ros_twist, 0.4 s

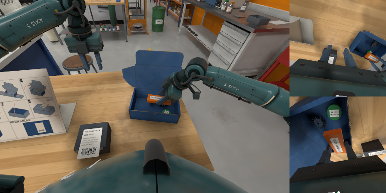R 475 -40 132, 16 47 -87, -98 14 -10, 42. L 510 243 262, -1 0 -100, 18 -98 0, 40. Base. Head 4 47. Camera 109 6 529, 68 5 -73, 7 -100 0

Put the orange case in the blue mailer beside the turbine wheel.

right_twist: {linear: {x: 0.080, y: 0.122, z: -0.094}, angular: {x: 0.01, y: -0.02, z: 0.08}}
right_gripper: {position: 0.032}
left_twist: {linear: {x: 0.000, y: 0.000, z: 0.000}, angular: {x: 0.00, y: 0.00, z: 0.00}}
left_gripper: {position: 0.040}
cmd_vel: {linear: {x: 0.000, y: 0.000}, angular: {z: 0.000}}
head: {pan: 0.00, tilt: 0.00}
